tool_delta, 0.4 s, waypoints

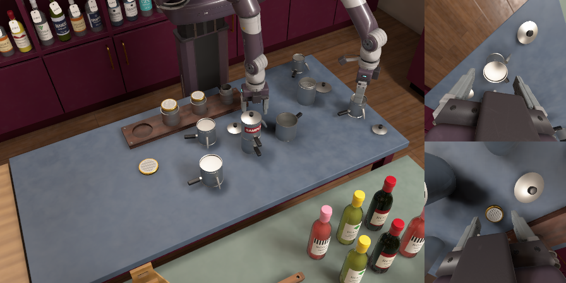R 105 1110 1202, 0 100 0, -100 0 -10, 70. L 499 1049 1218, 0 100 -1, -41 -1 -91, 87. Base. Camera 1972, -4 73 69, 100 5 0

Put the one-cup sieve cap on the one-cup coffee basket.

R501497526500501500500 L500500500 B500500500
